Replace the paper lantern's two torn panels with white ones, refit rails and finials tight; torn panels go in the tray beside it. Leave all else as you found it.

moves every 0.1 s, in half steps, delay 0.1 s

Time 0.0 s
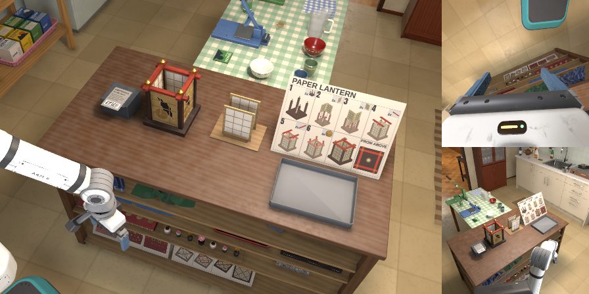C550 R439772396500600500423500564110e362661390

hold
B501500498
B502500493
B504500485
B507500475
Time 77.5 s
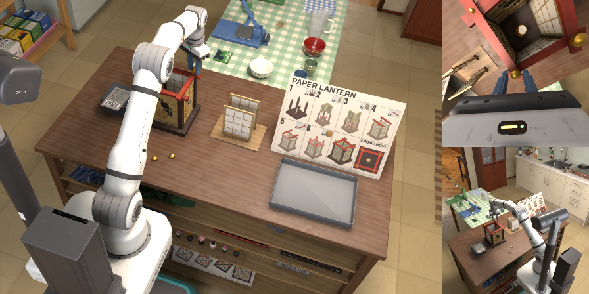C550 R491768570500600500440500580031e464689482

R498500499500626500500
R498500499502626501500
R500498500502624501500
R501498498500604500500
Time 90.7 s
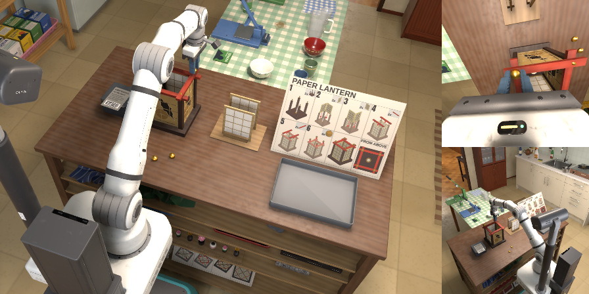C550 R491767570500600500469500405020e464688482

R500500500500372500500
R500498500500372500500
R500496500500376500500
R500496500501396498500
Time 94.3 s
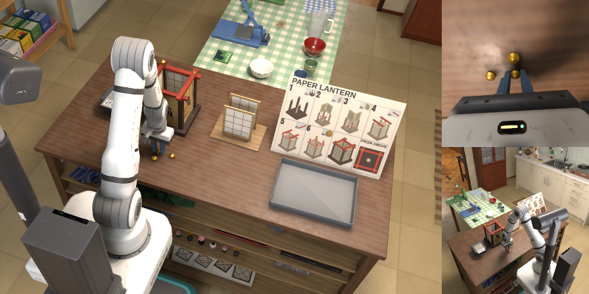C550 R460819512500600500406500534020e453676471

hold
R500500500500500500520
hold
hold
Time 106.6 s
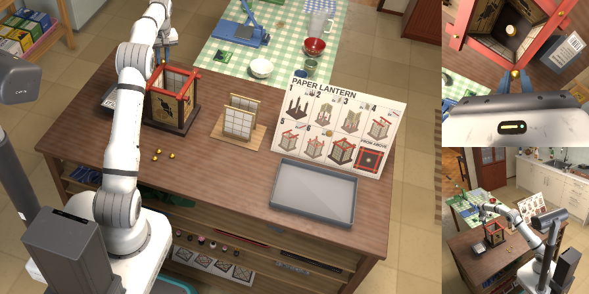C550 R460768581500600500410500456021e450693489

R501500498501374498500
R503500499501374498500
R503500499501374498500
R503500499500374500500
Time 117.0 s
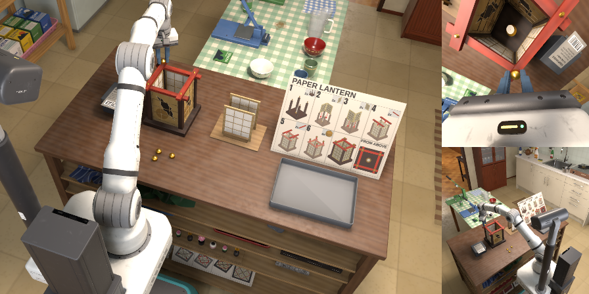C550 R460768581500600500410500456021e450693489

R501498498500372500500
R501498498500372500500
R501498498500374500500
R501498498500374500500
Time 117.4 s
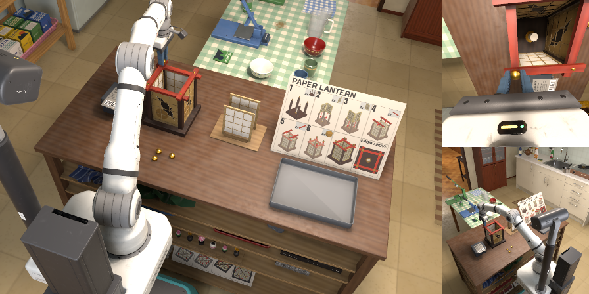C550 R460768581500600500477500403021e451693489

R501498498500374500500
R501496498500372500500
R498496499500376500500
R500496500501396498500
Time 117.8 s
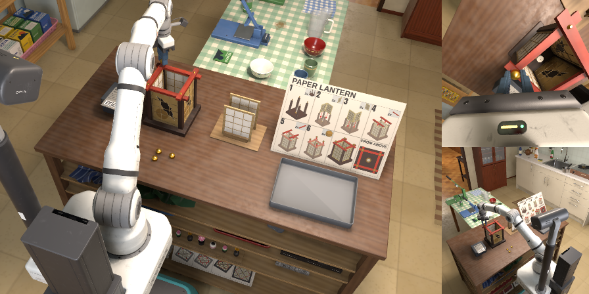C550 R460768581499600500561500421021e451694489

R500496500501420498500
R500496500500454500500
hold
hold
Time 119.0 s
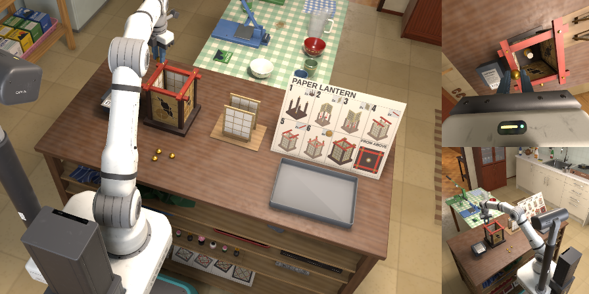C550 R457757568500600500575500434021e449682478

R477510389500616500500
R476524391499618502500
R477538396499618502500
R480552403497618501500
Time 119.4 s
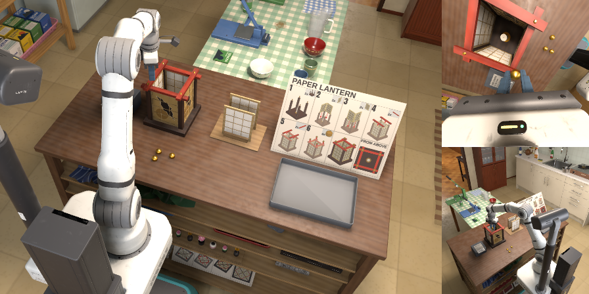C550 R453759546500600501504501400021e446668460

R482564408497618501500
R483576418499618502500
R485586429500618500500
R488594443500616500500
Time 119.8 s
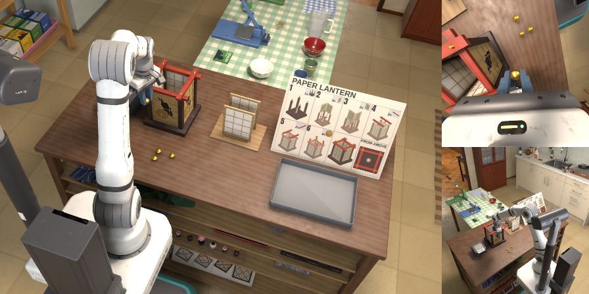C550 R449773528500600500429500429021e445663450

R489600453499616502500
R490606463499616502500
R493610470500610500500
R496614481500580500500
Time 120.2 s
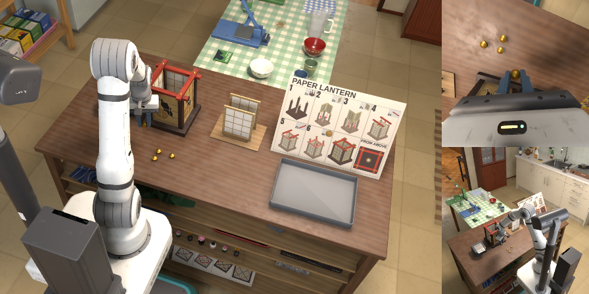C550 R447794519500600500400500503021e444665454

R497610489500546500500
R500592496500520500500
R501568498
R500542500
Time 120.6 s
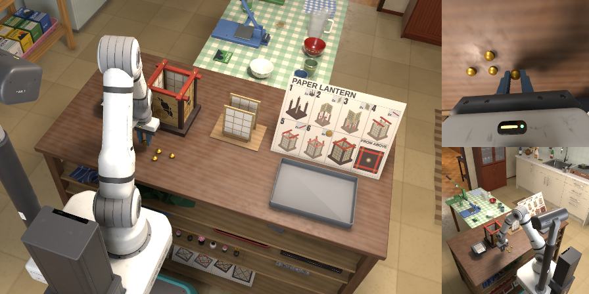C550 R447815517500600499405500533021e445674469

R500524500
R500510500
hold
hold
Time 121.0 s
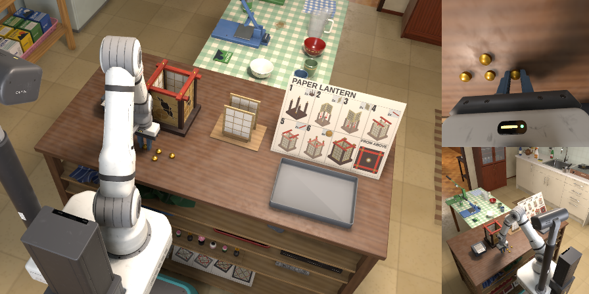C550 R447820517500600500405500533021e445677474

hold
hold
R500500500500500500519
hold
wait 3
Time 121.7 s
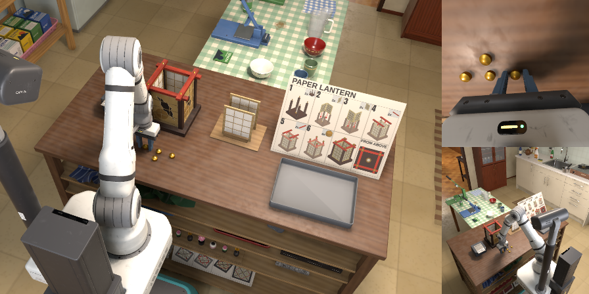C550 R447820517500600500405500533037e445677474

hold
R500490500
R500470500
R500440500
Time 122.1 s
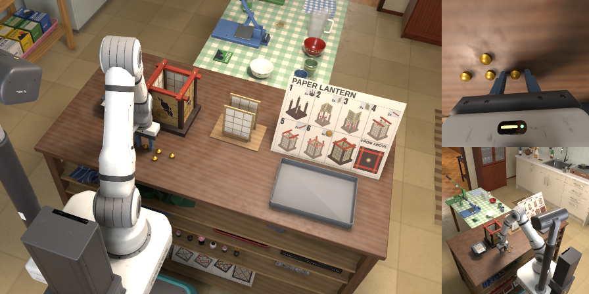C550 R447819517500600500405500533040e445677473

R500410504
R502388513
R504374524
R507372535500502500500
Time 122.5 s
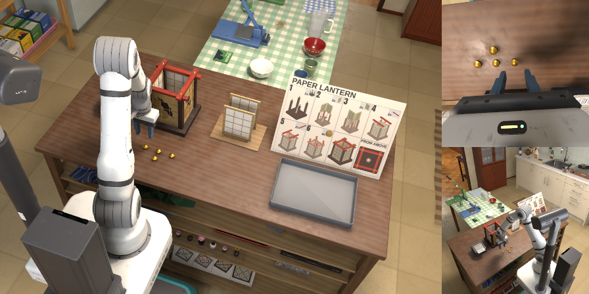C550 R447800518500600500405500532040e444669461

R508372547
R510378563
R512384576
R514394587
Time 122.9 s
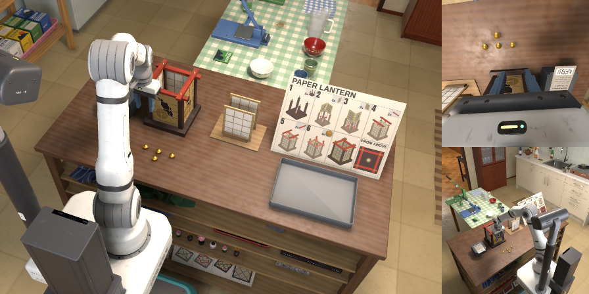C550 R449774529500600500406500533040e444663450

R516402595500502500500
R517414605
R518428615500502500500
R517456609
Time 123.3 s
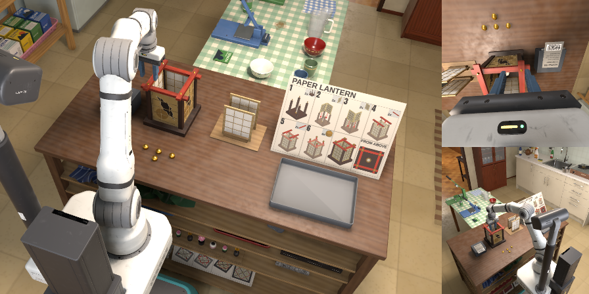C550 R452754548500600500406500534040e445666457

R515488594
R511518566
R506540536
R502544513
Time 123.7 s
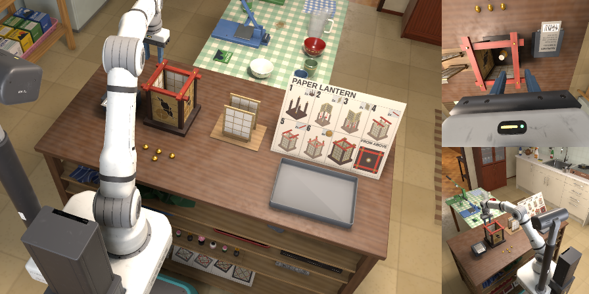C550 R454753565500600500406500534040e447676472

R501534503
R500518500
R500508500
hold
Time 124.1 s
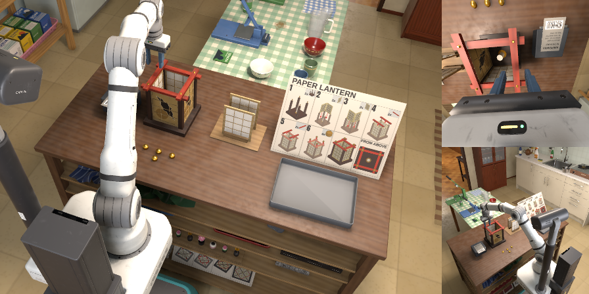C550 R454759565500600500406500534040e447678474

hold
R501518503
R501536503
R501552503
R501554503500502500500
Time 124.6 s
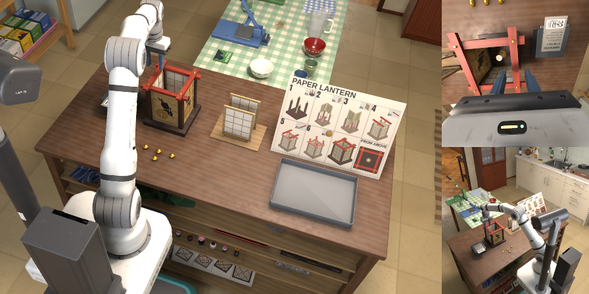C550 R454763566500600500406500534040e447679475

R500542500
R500526500
hold
hold
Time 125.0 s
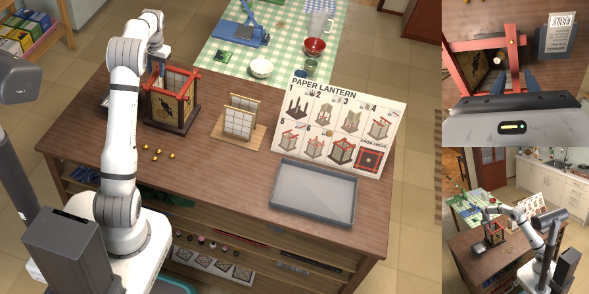C550 R455771566500600500406500535040e447681478

hold
R500500500500500500460
hold
hold
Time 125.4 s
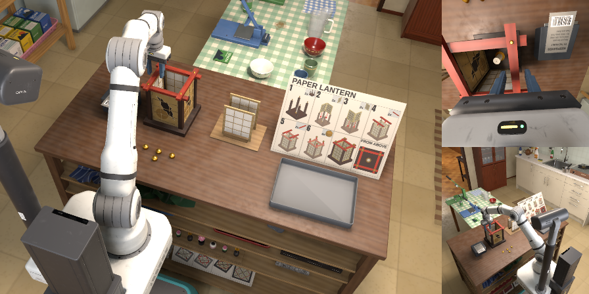C550 R455772566500600500406500535037e447681478

hold
hold
hold
hold
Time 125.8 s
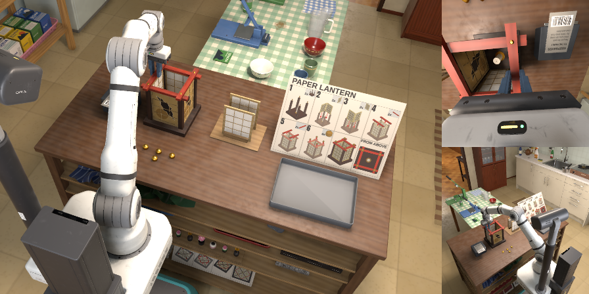C550 R455772566500600500406500535017e448681478

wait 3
R501480498
R501458498
R504438490
R509430478
R523422451
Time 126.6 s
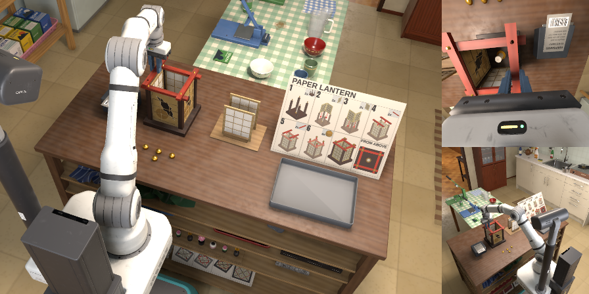C550 R455765566500600500406500535017e447679476

R536418423
R548424400
R553436389
R557458382
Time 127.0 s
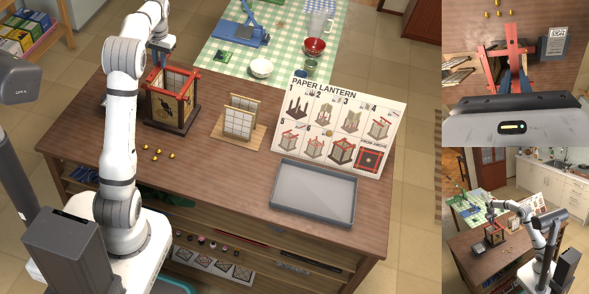C550 R461749552500600501406500535017e449669461

R559480379
R559512379
R556542384
R549574399
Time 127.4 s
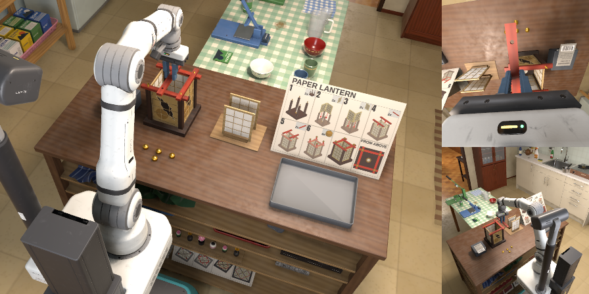C550 R473744528500600501406499535017e450660440

R541596415498498499500
R532614433
R526624448
R520630461498500499500
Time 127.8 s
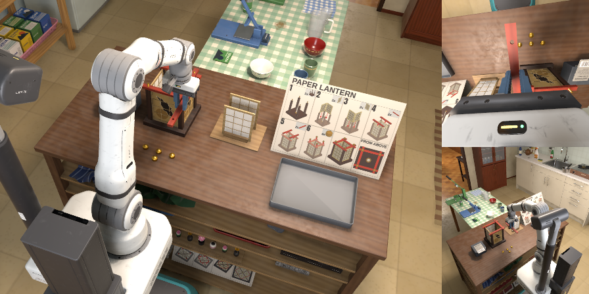C550 R482762511500600500406500535017e452658434

R515632469
R511634479
R507634485
R505630492
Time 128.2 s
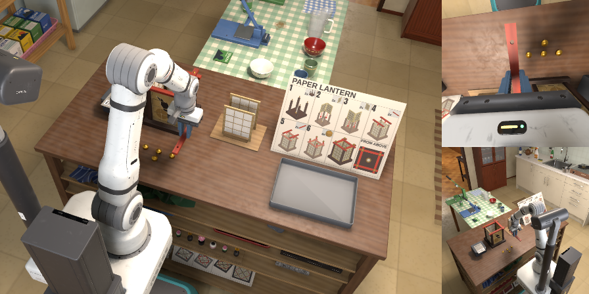C550 R485789504500600499406500535017e458662445

R501620494
R502596497
R501572498
R500546500
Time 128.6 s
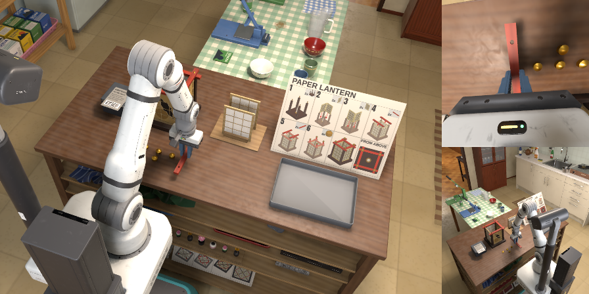C550 R486814502500600499406500535017e467673462

R500526500
R500510500
hold
hold
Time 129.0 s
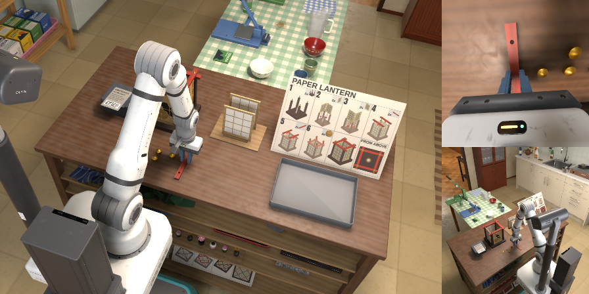C550 R486820502500600500406500535017e469676467

R500500500
hold
hold
hold
R500500500500500500523
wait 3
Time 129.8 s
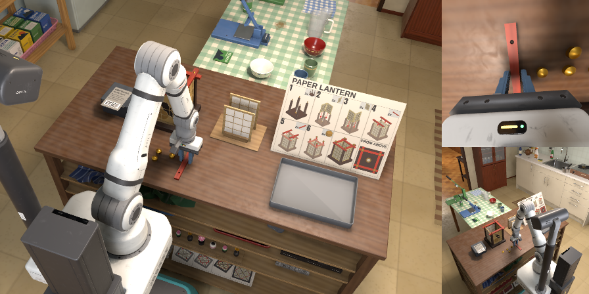C550 R486820502500600500406500535029e469676467

hold
hold
R500494500
R500478500
R498456499
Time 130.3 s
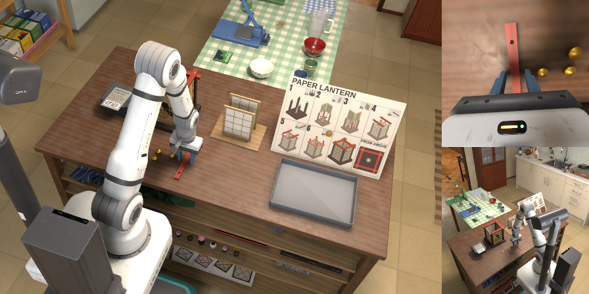C550 R486820502500600500406500535040e469676467

R499428502
R500404507
R501386517
R499380528
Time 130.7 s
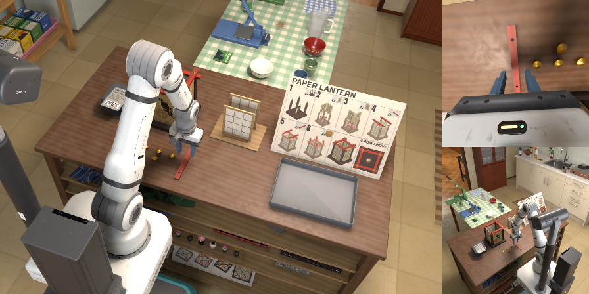C550 R486807503500600500406500535040e464669457

R498382541
R499386551
R499390563
R499394573
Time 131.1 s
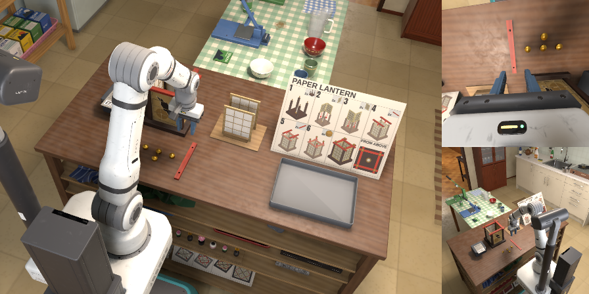C550 R486783511500600500406500535040e457662445

R499402582
R499410589
R498418598
R498428605
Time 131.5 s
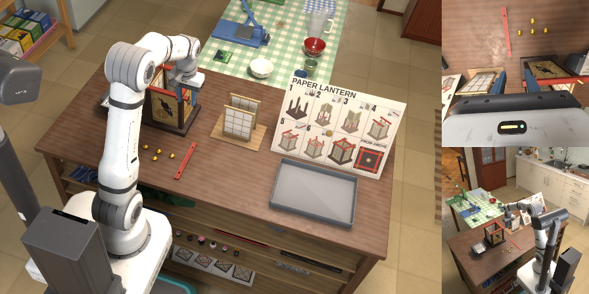C550 R486762526500600500406500535040e456663447

R498444609
R498468605
R498496586
R498522560
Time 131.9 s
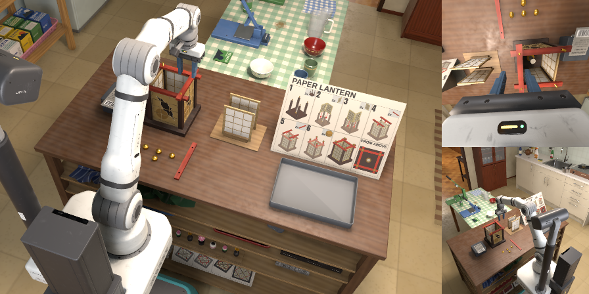C550 R485750547500600499406500534040e458669460

R500540531
R501544510
R500534500
R500518500
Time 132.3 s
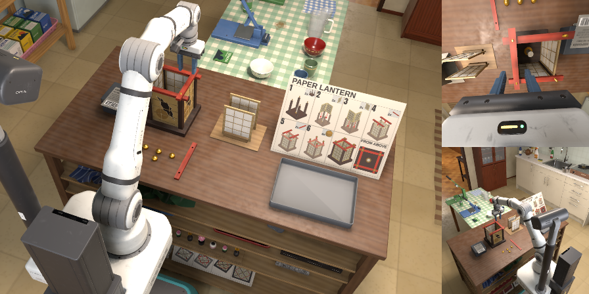C550 R485757555500600499406500535040e459674468

hold
hold
hold
R500518500
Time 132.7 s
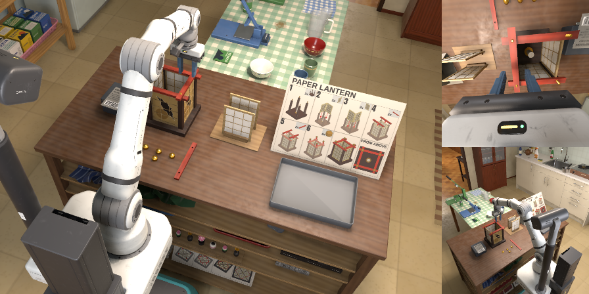C550 R485759555500600500406500535040e459675468

R502538501
R503554499
R503552499
R501540498
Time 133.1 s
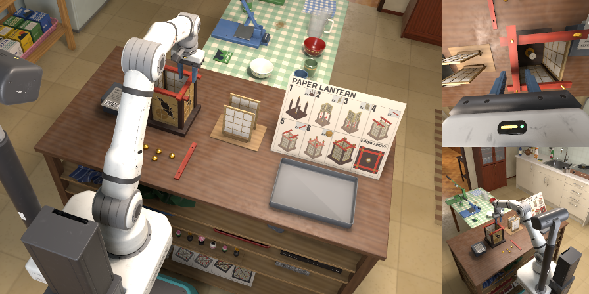C550 R485767555500600499406500535040e460676470

R500524500
R500512500
hold
hold
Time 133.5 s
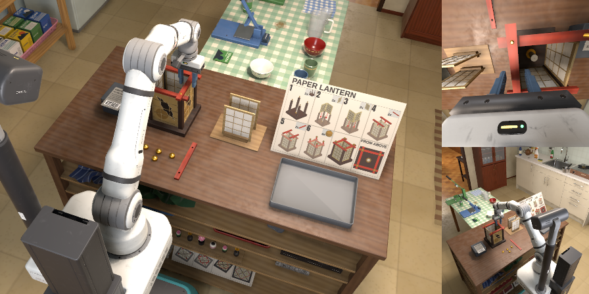C550 R485772555500600500406500535040e460678471

R500498500500500500460
hold
hold
hold
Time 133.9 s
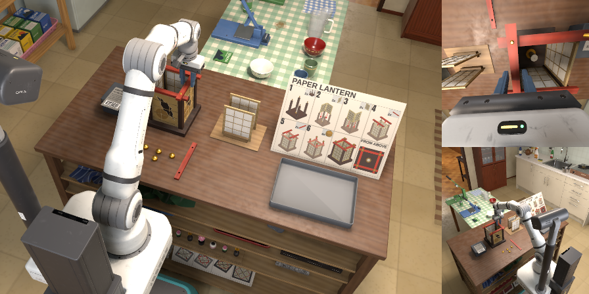C550 R485771555500600500406500535024e460678471

hold
hold
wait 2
R500482500
R500462500
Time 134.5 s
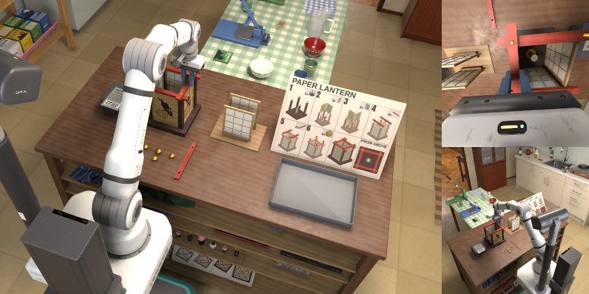C550 R485771555500600500406500535017e460678471

R501442494
R503438483
R509448459
R516472432
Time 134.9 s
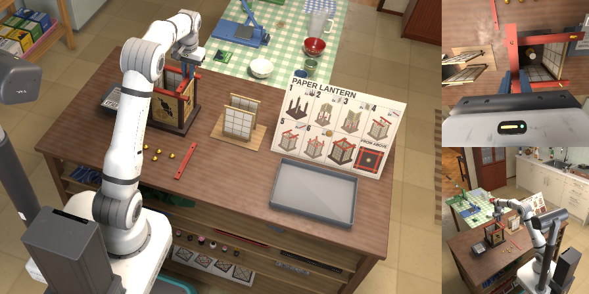C550 R486760553500600500406500534017e459675468

R522504405
R526532391499500502500
R526556387
R526568391
